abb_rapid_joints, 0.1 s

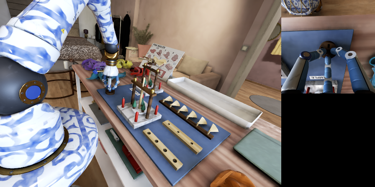R joints -39 39 6 99 -5 43 -12, 407 340 44, 0 1 -100, 49 87 0, 15, tips 0 -14 147, 14 8 146, -14 8 146. Torso joints 527. Base. Camera 129 -324 408, 54 70 -47, 82 -55 14
MoveAbsJ [-39.5,38.6,6.3,98.6,-5.3,42.9,-12.1], vmax, fine, tool0;
g_MoveTo 14.9;
Set_thumb [0.0,-14.1,146.9];
Set_index [14.3,7.8,146.4];
Set_middle [-14.1,7.7,146.4];
Set_torso [526.6];
Set_base [0.0,0.0,0.0];

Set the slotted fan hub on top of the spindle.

g_MoveTo 6.8;
Set_thumb [0.0,-8.6,146.9];
Set_index [10.2,5.8,146.3];
Set_middle [-10.0,5.7,146.4];
